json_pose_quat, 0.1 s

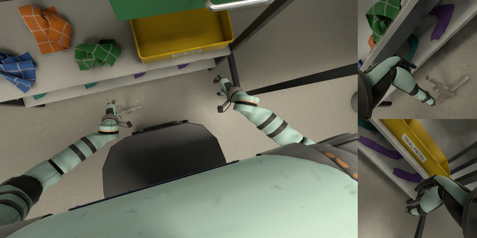R 359 -313 359, 0 1 -100, 100 0 0, 44, tips 12 11 104, 18 67 105, 3 68 105. L 372 199 228, 0 1 -100, -100 -9 0, 60, tips 13 11 103, 13 -88 104, 5 -36 63. Base. Head -15 62. Camera 297 -22 1006, -6 -12 -99, -22 -97 13
{"right": {"position": [0.359, -0.313, 0.359], "rotation": [0.001, -0.707, -0.707, -0.004], "gripper": 0.044, "thumb": [0.012, 0.011, 0.104], "index": [0.018, 0.067, 0.105], "middle": [0.003, 0.068, 0.105]}, "left": {"position": [0.372, 0.199, 0.228], "rotation": [0.003, -0.739, 0.674, 0.002], "gripper": 0.060, "thumb": [0.013, 0.011, 0.103], "index": [0.013, -0.088, 0.104], "middle": [0.005, -0.036, 0.063]}, "base": [0.000, 0.000, 0.000], "head": [-0.262, 1.080]}

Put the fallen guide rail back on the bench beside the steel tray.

{"right": {"position": [0.359, -0.312, 0.360], "rotation": [0.001, -0.707, -0.707, -0.003], "index": [0.018, 0.068, 0.105]}, "left": {"position": [0.372, 0.199, 0.227], "rotation": [0.002, -0.739, 0.674, 0.002], "thumb": [0.012, 0.011, 0.103], "index": [0.014, -0.089, 0.104], "middle": [0.005, -0.036, 0.062]}, "base": [0.005, 0.029, 0.000]}
